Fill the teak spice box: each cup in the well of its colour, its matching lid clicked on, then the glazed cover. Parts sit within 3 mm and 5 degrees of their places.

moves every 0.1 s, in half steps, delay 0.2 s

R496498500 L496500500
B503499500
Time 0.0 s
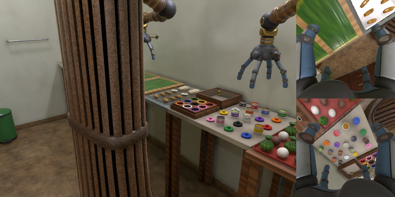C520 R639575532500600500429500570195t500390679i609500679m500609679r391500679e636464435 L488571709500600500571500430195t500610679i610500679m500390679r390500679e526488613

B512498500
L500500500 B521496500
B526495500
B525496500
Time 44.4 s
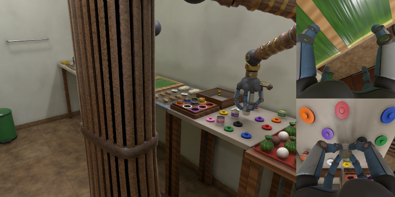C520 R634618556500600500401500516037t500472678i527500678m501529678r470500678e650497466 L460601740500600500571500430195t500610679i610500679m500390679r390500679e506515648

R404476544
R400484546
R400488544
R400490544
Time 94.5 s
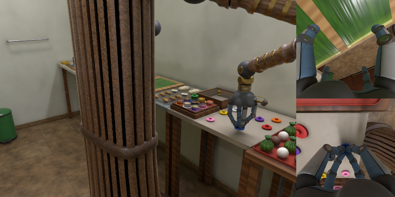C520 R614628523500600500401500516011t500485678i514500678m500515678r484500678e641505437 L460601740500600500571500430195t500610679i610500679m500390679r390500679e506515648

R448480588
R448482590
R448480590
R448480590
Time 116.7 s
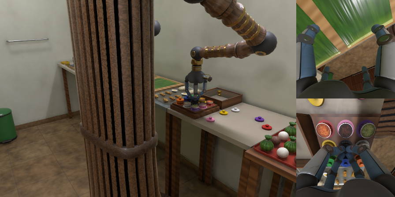C520 R572621602500600500401500516010t500485679i515500679m500515679r485500679e628528516 L460602741500600500571500430195t500610679i610500679m500390679r390500679e506515648

R500494496t500499500i501500500m500501500r499500500e502492504
R500482496t500498500i502500500m500502500r498500500
R504470496t500498499i502500499m500502499r498500499
R526468493t500494499i506500499m500506499r495500499
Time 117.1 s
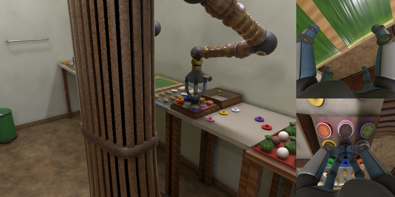C520 R572621602500600500401500516014t500483679i517500679m500517679r483500679e629527516 L460602741500600500571500430195t500610679i610500679m500390679r390500679e506515648

R552474490t500495500
R578486487
R593494484
R601498484e526476461
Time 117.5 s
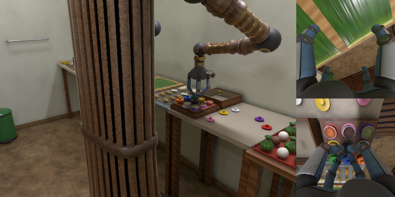C520 R580615601500600500401500516024t500478679i522500678m500522678r479500678e634523511 L460601741500600500571500430195t500610679i610500679m500390679r390500679e506515648

R601502484e525476465
R599506484
R599510484
R599514486
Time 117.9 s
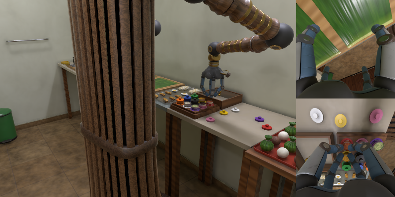C520 R600615598500600500401500516026t500477679i523500678m500523678r478500678e638519504 L460601741500600500571500430195t500610679i610500679m500390679r390500679e506515648

R597518486
R593524484
R583528486e502500492
R560530487e498502500
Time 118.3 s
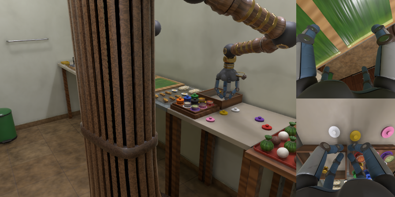C520 R622618595499600500401500516026t500477679i523500678m500523678r478500678e641518496 L460601741500600500571500430195t500610679i610500679m500390679r390500679e506515648

R532528493
R512516495
hold
hold
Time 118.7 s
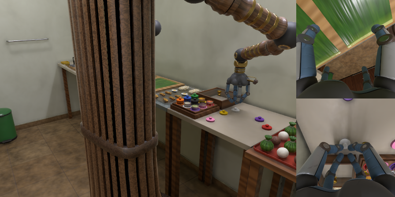C520 R635625593499600500401499516026t500477679i523500678m500523678r478500678e641518495 L460601741500600500571500430195t500610679i610500679m500390679r390500679e506515648

hold
R500516498
R498532498
R498536498
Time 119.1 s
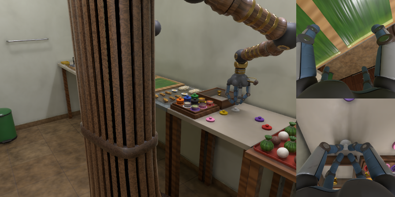C520 R636625593500600500401500516026t500477679i523500678m500523678r478500678e641519494 L460601741500600500571500430195t500610679i610500679m500390679r390500679e506515648

R500532498
R500524496
R500514496t500503500i498500500m500498500r502500500
R500506496t500505500i496500500m500496500r504500500
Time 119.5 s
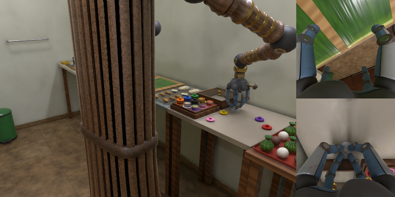C520 R635634593500600500401500516026t500477679i523500678m500523678r478500678e638523496 L460602741500600500571500430195t500610679i610500679m500390679r390500679e506515648

R498504498t500505500
Rt500505500i496500500m500496500r505500500
R500500498t500505500i496500500m500496500r505500500
Rt500505500i496500500m500496500r505500500
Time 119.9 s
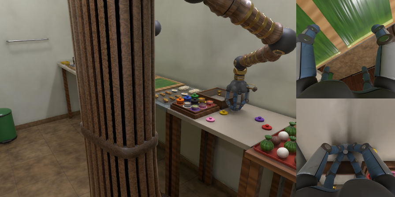C520 R636635593500600500401500516019t500482679i520500679m500520679r480500679e638524496 L460601741500600500571500430195t500610679i610500679m500390679r390500679e506515648

Rt500505500i495500500m500501500r505500500
R498502496t500501500i498500500m500500499r500500499
Rt500506496i493500495m500491495r508500495
R498500496t500510493i485499490m500482490r516500490
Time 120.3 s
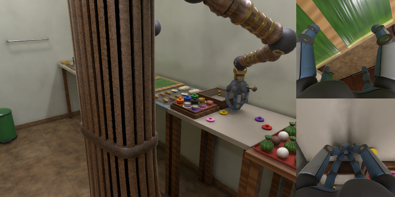C520 R636635593500600500401500516014t500486680i517500679m500519680r484500680e638524496 L460601741500600500571500430195t500610679i610500679m500390679r390500679e506515648

R500482498t500514491i480499487m500477487r522500487
R498462498i481500489e510480502
R484442497m500479488r520500488e516472499
R466434495e514474497
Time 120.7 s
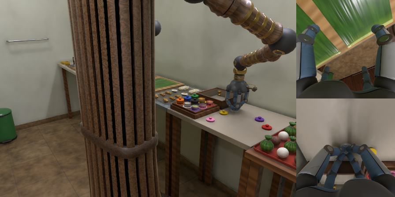C520 R635634593500600500401500516011t500487678i515500678m500518678r485500678e638523496 L460602741500600500571500430195t500610679i610500679m500390679r390500679e506515648

R440438497e508482502
R416450498e502490510
R402462498e497498518
R398470498e493504524
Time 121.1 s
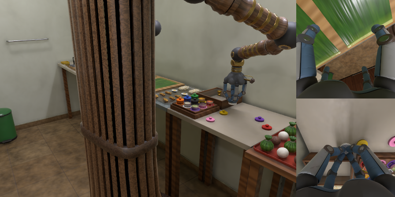C520 R628621593500600500401500516010t500487678i515500678m500517678r485500678e641518494 L460601741500600500571500430195t500610679i610500679m500390679r390500679e506515648

R396478496e489510528
R396484494e485514533
R394486497e482518537
R394490497e480520541
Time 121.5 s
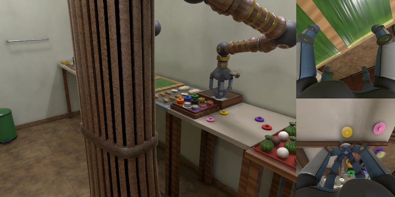C520 R603614593501600500401501516010t500487678i515500678m500517678r485500678e640519499 L460602741500600500571500430195t500610679i610500679m500390679r390500679e506515648

R394494495i482502489e476522543
R396496496e472522545
R398500496
R404504496
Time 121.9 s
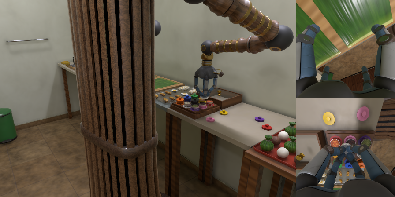C520 R582612592500600500401500516010t500487678i515500678m500517678r485500678e636522505 L460602741500600500571500430195t500610679i610500679m500390679r390500679e506515648

R428508495
R452512496
R478508497
hold
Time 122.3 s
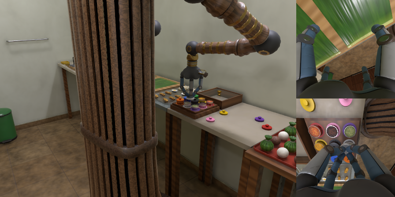C520 R562613592500600500401500516011t500487678i515500678m500517678r485500678e630527514 L460602741500600500571500430195t500610679i610500679m500390679r390500679e506515648

hold
hold
hold
R498514496
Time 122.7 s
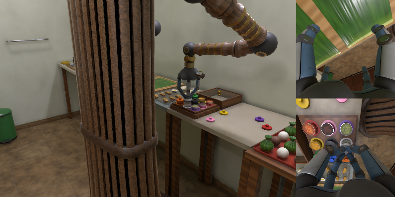C520 R560614592500600500401500516011t500487678i515500678m500517678r485500678e628529515 L460601741500600500571500430195t500610679i610500679m500390679r390500679e506515648

R498528496
R500530498
R502522498
R500520496
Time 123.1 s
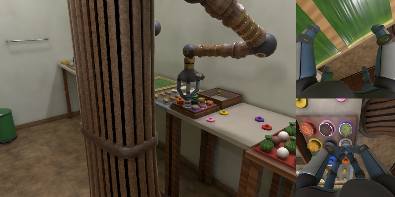C520 R559618592500600500401500516011t500487678i515500678m500517678r485500678e627531515 L460602741500600500571500430195t500610679i610500679m500390679r390500679e506515648

R500520496
R500520498
R500524498i481500489
hold
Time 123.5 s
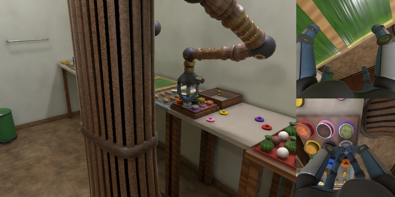C520 R559621592500600500401500516010t500488678i515500678m500517678r485500678e626532514 L460601741500600500571500430195t500610679i610500679m500390679r390500679e506515648

hold
R500514498t500510495i486500492m500484492r515500492
R500506496t500503498i495500497m500494497r505500497
R500500496t500499500i501500500m500501500r499500500
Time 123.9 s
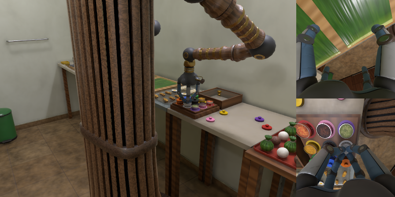C520 R559622592500600500401500516010t500487678i515500678m500517678r485500678e626532514 L460601740500600500571500430195t500610679i610500679m500390679r390500679e506515648

R500494496t500499500i501500500m500501500r499500500
R500480496t500498500i502500500m500502500r498500500e506486506
R506470494t500498499m500502499r498500499
R525472481t500493500i505500500m500505500r495500500
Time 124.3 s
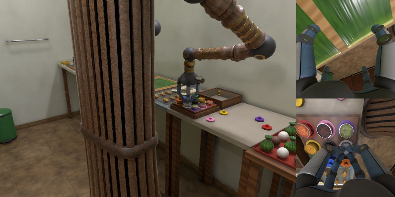C520 R559621592500600500401500516014t500485679i517500678m500519679r483500679e626532514 L460602741500600500571500430195t500610679i610500679m500390679r390500679e506515648

R549480466
R570490455m500502501r496500501
R584494446t500498500
R588498442t500499500r499500500
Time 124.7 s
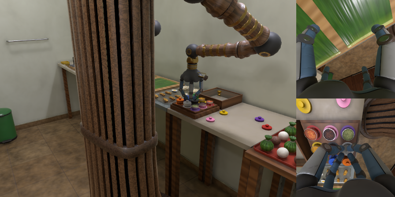C520 R565616589500600500401500516024t500480678i520500678m500523678r480500678e631528509 L460602741500600500571500430195t500610679i610500679m500390679r390500679e506515648

R588502442r499500500e535470422
R588502444e531466427
R588502444
R588506444
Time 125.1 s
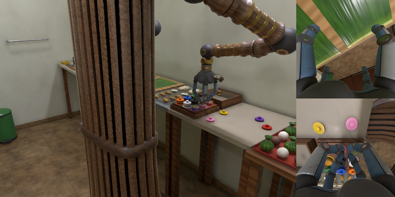C520 R584616577500600501401500516026t500478678i522500678m500523679r478500679e640522491 L460601741500600500571500430195t500610679i610500679m500390679r390500679e506515648

R588506442
R588506442
R588508444
R588508444
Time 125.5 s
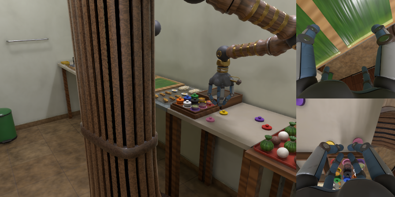C520 R603617565500600500401500516026t500478679i522500678m500523679r477500679e644516473 L460601741500600500571500430195t500610679i610500679m500390679r390500679e506515648

R588508444
R588510444e502472450
R588510444
R588510444
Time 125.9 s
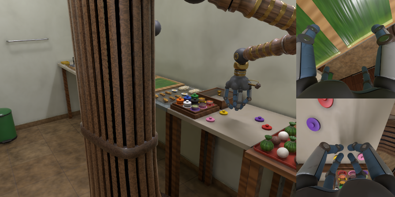C520 R625619551500600500401500516026t500478679i522500678m500523679r477500679e645508455 L460601741500600500571500430195t500610679i610500679m500390679r390500679e506515648

R586512444
R582514446
R576516451
R556516462
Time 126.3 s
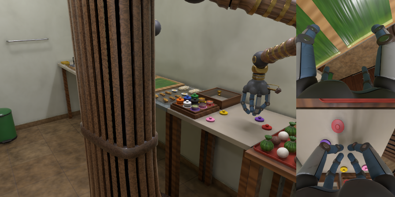C520 R645622539500600500401500516026t500478679i522500678m500523679r477500679e644504444 L460601740500600500571500430195t500610679i610500679m500390679r390500679e506515648

R535514474
R516508489
R504502498e504498510
hold
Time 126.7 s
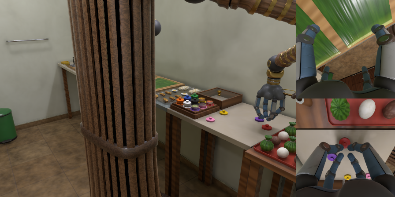C520 R656626532499600500401499516026t500478679i522500678m500523679r477500679e643505441 L460601740500600500571500430195t500610679i610500679m500390679r390500679e506515648

hold
hold
hold
R500514498
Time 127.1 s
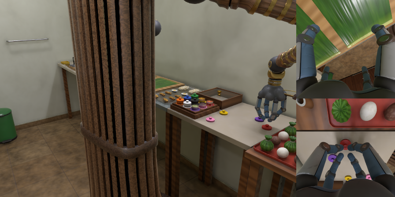C520 R656626532500600500401500516026t500478679i522500678m500523679r477500679e643504441 L460601741500600500571500430195t500610679i610500679m500390679r390500679e506515648

R500530498
R498536498
R498532498
R498524500
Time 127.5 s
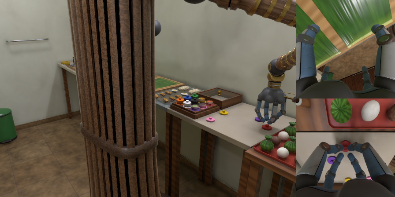C520 R657630532500600500401500516026t500478679i522500678m500523679r477500679e643506442 L460601740500600500571500430195t500610679i610500679m500390679r390500679e506515648

R498514500t500502500i498500500m500497500r502500500
R498506498t500504500i496500500m500495500r505500500
R498502498t500504500m500495500
Rt500504500i496500500m500495500r505500500
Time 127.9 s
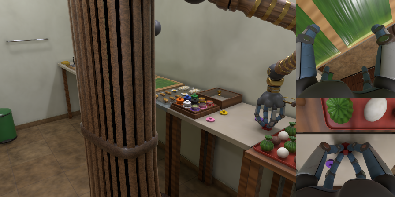C520 R656635532500600500401500516022t500479679i521500678m500521679r479500679e642510444 L460601740500600500571500430195t500610679i610500679m500390679r390500679e506515648

R500502500t500504500i496500500m500495500r505500500
Rt500499500i496500500m500494500r505500500
R498502498t500499500i495500500m500494500r500500499
Rt500504498i497500498m499496497r504500497
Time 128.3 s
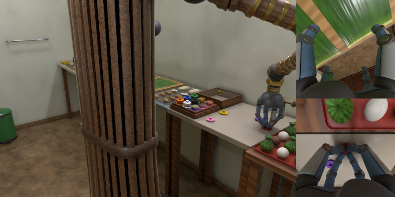C520 R656635532500600500401500516014t500482679i517500679m500516679r483500679e642510444 L460601740500600500571500430195t500610679i610500679m500390679r390500679e506515648

Rt500511495i489501493m499490493r512501493
R500500498t500516492i483501489m500484489r519500489
R496488500t500515492i481500488m500481488r521499488
R490474506m500480488
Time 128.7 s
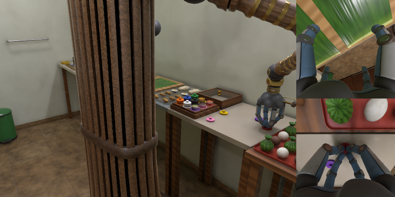C520 R656635532500600500401500516012t500483678i515500678m500515678r484501678e642510444 L460601741500600500571500430195t500610679i610500679m500390679r390500679e506515648

R475464525
R456464544r519498489
R441466561e514496549
R433468569e515500561
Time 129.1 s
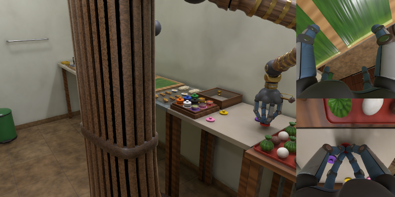C520 R651629537500600500401500516011t500484678i515500678m500514678r485501678e643508446 L460601740500600500571500430195t500610679i610500679m500390679r390500679e506515648

R431472571e511506566
R429474571
R429474571
R431476571i482499489r519497489
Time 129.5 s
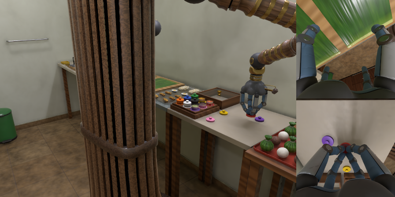C520 R639623551500600500401500516011t500484678i515500678m500514678r485501678e645508455 L460601741500600500571500430195t500610679i610500679m500390679r390500679e506515648

R431478571
R429480571e498512582
R429480571e496510586
R431480573e492512586
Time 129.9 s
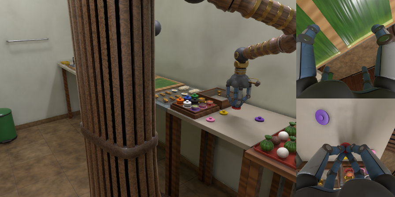C520 R621618569500600500401500516011t500484679i515500678m500514678r485501678e646511474 L460601741500600500571500430195t500610679i610500679m500390679r390500679e506515648

R429482571e486514587
R429484571e482514587
R433488569e478514585
R439492563e475512579
